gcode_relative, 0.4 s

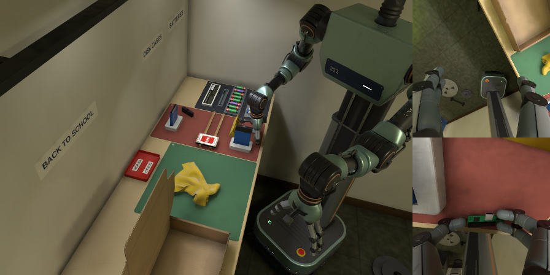R 191 -306 2, -15 7 -99, -65 -76 4, 49, tips 0 -33 130, 12 32 131, -12 33 131. L 656 237 319, 0 0 -100, 0 -100 0, 126, tips 0 75 145, 12 -74 147, -12 -74 147. Base. Camera 1181 445 1090, -49 -56 -67, -78 62 6

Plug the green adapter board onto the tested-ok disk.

T1 G91 G1 X-0.2 Y0.5 Z-1.3 A0.0 B0.0 C0.0 S41.7
T1 M100 (thumb) 0.0 4.1 -0.3
T1 M100 (index) 0.0 -4.8 -0.9
T1 M100 (middle) 0.0 -4.9 -0.3
T2 G91 G1 X0.0 Y0.3 Z-0.1
